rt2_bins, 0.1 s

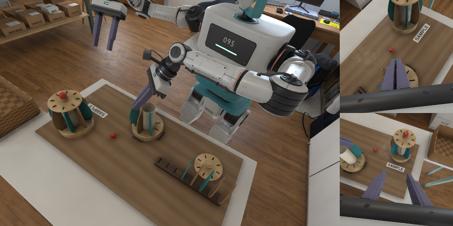R 481 -375 282, 52 26 -81, 44 -90 0, 56. L 520 -106 166, 48 -29 -83, -52 -85 0, 3. Base. Camera 792 270 656, -53 -41 -75, -70 70 11

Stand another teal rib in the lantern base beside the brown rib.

0 128 128 128 128 128 128 144 128 128 125 128 128 128 255 128 128 128
